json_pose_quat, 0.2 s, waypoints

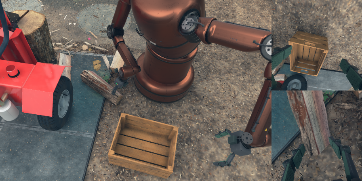R 450 -56 154, 10 -23 -97, -97 -24 -4, 77. L 361 708 443, 21 -29 -93, 80 60 0, 138. Camera 945 672 1416, -40 -42 -82, -79 61 7
{"right": {"position": [0.450, -0.056, 0.154], "rotation": [0.060, 0.780, -0.612, 0.113], "gripper": 0.077}, "left": {"position": [0.361, 0.708, 0.443], "rotation": [0.161, 0.439, 0.880, -0.082], "gripper": 0.138}}

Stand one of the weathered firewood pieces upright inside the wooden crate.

{"right": {"position": [0.444, -0.036, 0.117], "rotation": [0.074, 0.778, -0.606, 0.149], "gripper": 0.117}}
